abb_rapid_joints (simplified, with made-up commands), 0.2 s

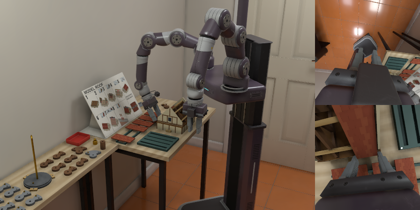R joints 26 68 17 91 17 34 2, 310 -268 56, -35 35 -87, 70 71 0, 57. L joints 30 16 29 112 0 25 13, 331 345 259, -3 -2 -100, 68 -73 -1, 28. Torso joints 856. Base. Camera 916 1660 948, -28 -88 -37, -95 30 0
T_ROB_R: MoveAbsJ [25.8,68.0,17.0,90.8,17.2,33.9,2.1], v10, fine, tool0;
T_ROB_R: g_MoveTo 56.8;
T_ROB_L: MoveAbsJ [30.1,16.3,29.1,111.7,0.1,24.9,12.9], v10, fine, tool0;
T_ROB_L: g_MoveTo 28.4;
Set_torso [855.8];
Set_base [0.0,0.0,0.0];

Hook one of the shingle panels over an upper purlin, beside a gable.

T_ROB_R: MoveAbsJ [25.7,68.1,16.9,90.7,17.2,33.9,2.2], v10, fine, tool0;
T_ROB_R: g_MoveTo 71.8;
